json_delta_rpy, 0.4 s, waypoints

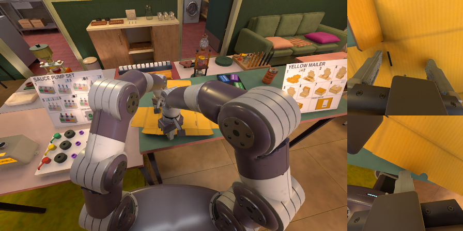R 347 5 45, -6 5 -100, 58 -81 -8, 0. L 531 38 17, 16 -7 -98, -37 -93 0, 89. Base. Head 0 49. Camera 32 -17 557, 65 1 -76, 0 -100 -1

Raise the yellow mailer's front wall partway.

{"right": {"position": {"x": -9.7, "y": -9.2, "z": -7.7}, "rotation": {"roll": 0.1, "pitch": -7.9, "yaw": -0.1}}, "left": {"position": {"x": -2.6, "y": 0.3, "z": -14.4}, "rotation": {"roll": 0.0, "pitch": 0.8, "yaw": -0.1}}, "base": {"forward": -0.1, "left": 0.0, "turn_left": 0.0}}
